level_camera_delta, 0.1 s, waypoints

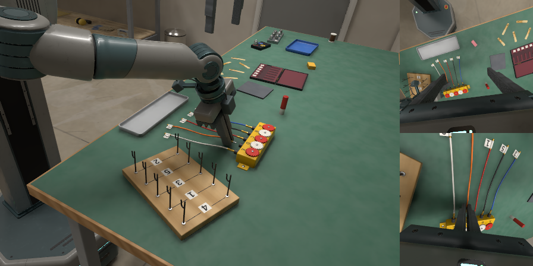R 111 474 664, 34 92 22, 44 -36 82, 4. L 83 222 879, 0 100 0, 60 0 80, 128. Camera 1344, 4 57 82, 100 -7 0

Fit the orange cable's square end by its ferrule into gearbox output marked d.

R501501499500500500496 L500500500500500500500
